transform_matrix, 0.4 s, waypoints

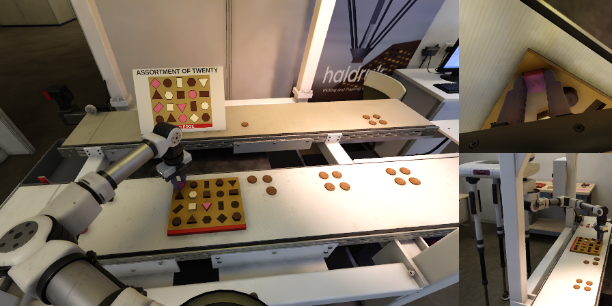R 741 143 30, 0 0 -100, 72 -70 0, 23. Base. Head -4 42. Camera 253 -6 615, 74 -5 -67, -7 -100 0
matrix: 0.696 0.718 -0.004 0.741 0.718 -0.696 -0.001 0.143 -0.004 -0.003 -1.000 0.030; gripper: 0.023
base: 0.000 0.000 0.000
head: -0.068 0.739

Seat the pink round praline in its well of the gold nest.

matrix: 0.691 0.722 -0.011 0.741 0.722 -0.692 0.000 0.143 -0.007 -0.008 -1.000 0.030; gripper: 0.038
head: -0.068 0.741
